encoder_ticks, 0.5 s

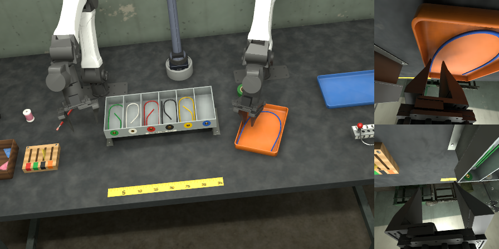R joints -8 -23 126 44 77 -20, 325 -312 120, 54 15 -83, -27 96 0, 75. L joints 17 -17 145 23 84 -11, 302 217 20, 44 -24 -87, 50 87 1, 24. Camera 1309 38 1225, -65 -2 -76, 7 99 -8
1959,1790,3487,2551,2924,1825,75,2242,1856,3696,2304,3007,1918,24

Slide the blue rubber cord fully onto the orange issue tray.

1959,1790,3487,2551,2924,1825,75,2251,1929,3593,2315,3044,1985,24
